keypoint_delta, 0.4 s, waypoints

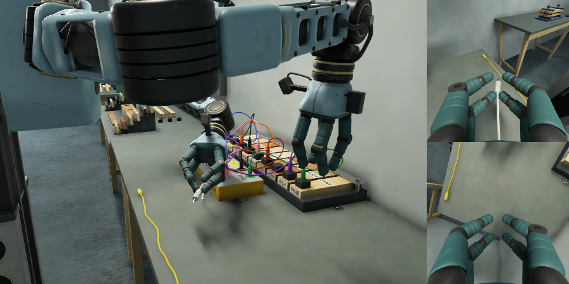R 170 191 558, -6 100 6, 71 0 71, 14, tips 19 -15 131, 19 15 131, -19 15 131, -19 -15 131. L -35 285 709, -22 45 -87, -97 1 25, 14, tips 19 15 131, 19 -15 131, -19 -9 130, -19 9 130. Base. Camera 419, 0 27 96, 100 2 0

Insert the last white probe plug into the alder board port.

R499500500504499503498499497t500500501i500500500m500501500r500500500 L553388504463564581445564563t500500500i500499500m497509496r498491496 B500499500
